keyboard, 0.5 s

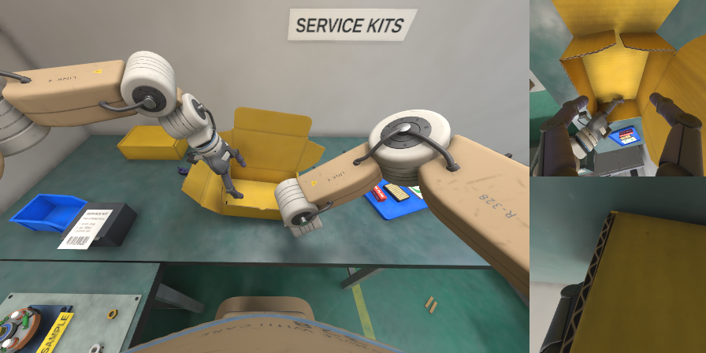R 102 517 371, 7 66 75, -100 5 4, 4, tips 0 -14 146, 0 7 142. L -69 392 340, 36 92 15, 1 -16 99, 91, tips 0 56 146, 0 -52 147. Base. Head 0 48. Camera 1332, 0 75 67, 100 0 0

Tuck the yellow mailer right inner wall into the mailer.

R> x4 L> d35 r9 w8 k1 e4 l3 x9 thumb 0 1 0 index 0 7 0
